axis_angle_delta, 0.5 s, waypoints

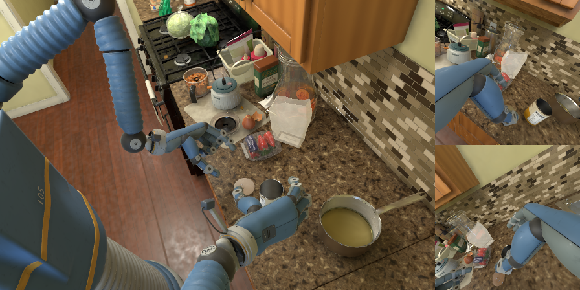R 724 -166 1163, 24 81 -53, 96 -29 0, 130, tips 26 -3 198, 37 152 199, 7 153 199, -22 153 194. L 666 67 1068, 52 -58 -62, -74 -67 0, 66, tips 26 -12 198, 27 -138 200, 11 -70 120, -18 -64 106. Camera 526 -594 1914, 13 65 -75, 93 -34 -13

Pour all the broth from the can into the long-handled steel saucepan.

right position: 0.0 0.2 0.1; rotation: 0.92 -0.34 -0.22 0.9; gripper: 13.0; thumb: 0.0 0.0 0.0; index: 0.0 -0.1 0.0; middle: 0.0 0.1 0.0; ring: 0.0 0.0 0.0
left position: 0.0 0.0 0.0; gripper: 6.7; thumb: 0.0 0.1 0.0; middle: -0.1 -0.1 0.0; ring: 0.0 -0.1 0.0
